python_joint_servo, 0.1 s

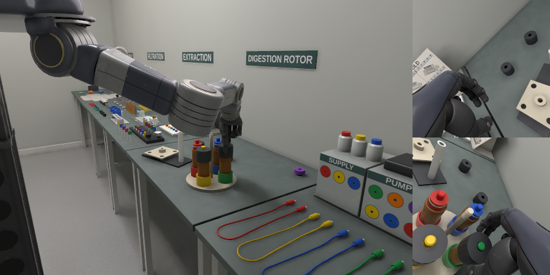R joints 41 69 -88 79 80 -52 -19, 558 -105 928, 0 -1 -100, 59 81 -1, 57, tips 14 10 124, 24 82 125, 6 83 125, -10 40 66, -21 39 59. L joints 91 92 -94 106 85 -49 9, 453 379 1033, 0 0 -100, -99 15 0, 23, tips 15 -28 124, 24 -66 125, 6 -66 125, -10 -40 66, -22 -39 60. Torso joints 632. Base. Camera 27 -891 1245, 48 83 -29, 87 -50 -1
right.servo_j([0.708, 1.198, -1.541, 1.382, 1.392, -0.915, -0.330])
right.gripper.move(0.057)
right.move_thumb(0.014, 0.010, 0.124)
right.move_index(0.024, 0.082, 0.125)
right.move_middle(0.006, 0.083, 0.125)
right.move_ring(-0.010, 0.040, 0.066)
right.move_little(-0.021, 0.039, 0.059)
left.servo_j([1.581, 1.605, -1.642, 1.853, 1.491, -0.849, 0.154])
left.gripper.move(0.023)
left.move_thumb(0.015, -0.028, 0.124)
left.move_index(0.024, -0.066, 0.125)
left.move_middle(0.006, -0.066, 0.125)
left.move_ring(-0.010, -0.040, 0.066)
left.move_little(-0.022, -0.039, 0.060)
torso.move(0.632)
base.move(0.000, 0.000, 0.000)

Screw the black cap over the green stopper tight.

right.servo_j([0.626, 1.193, -1.451, 1.192, 1.649, -1.087, -0.871])
right.gripper.move(0.052)
right.move_thumb(0.015, 0.014, 0.124)
right.move_index(0.023, 0.078, 0.125)
right.move_middle(0.006, 0.079, 0.125)
right.move_ring(-0.010, 0.041, 0.065)
left.move_index(0.024, -0.065, 0.125)
left.move_little(-0.021, -0.039, 0.060)
